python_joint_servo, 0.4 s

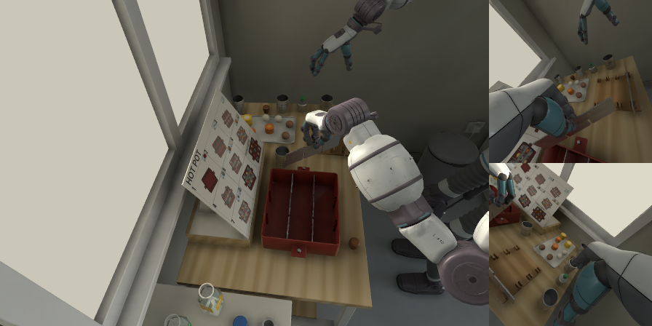R joints 95 85 -92 129 54 -47 42, 558 -346 214, 0 0 -100, 96 27 0, 119, tips 21 -14 152, 30 130 154, 6 130 155. L joints 48 35 -36 120 49 -74 -3, 611 49 175, 9 -4 -100, -58 81 -8, 0, tips 21 -50 153, 30 -67 155, 5 -68 154. Torso joints 506. Base. Camera 654 819 928, 18 -64 -74, -98 -18 -9
right.servo_j([1.658, 1.475, -1.611, 2.256, 0.941, -0.827, 0.734])
right.gripper.move(0.119)
right.move_thumb(0.021, -0.014, 0.152)
right.move_index(0.030, 0.130, 0.154)
right.move_middle(0.006, 0.130, 0.155)
left.servo_j([0.844, 0.607, -0.637, 2.094, 0.863, -1.297, -0.054])
left.gripper.move(0.000)
left.move_thumb(0.021, -0.050, 0.153)
left.move_index(0.030, -0.067, 0.155)
left.move_middle(0.005, -0.068, 0.154)
torso.move(0.506)
base.move(0.000, 0.000, 0.000)

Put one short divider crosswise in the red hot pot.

right.servo_j([1.658, 1.475, -1.611, 2.255, 0.941, -0.827, 0.733])
left.servo_j([0.894, 0.712, -0.614, 1.970, 1.231, -1.268, -0.492])
left.move_thumb(0.023, -0.068, 0.147)
left.move_index(0.029, -0.055, 0.150)
left.move_middle(0.006, -0.062, 0.152)
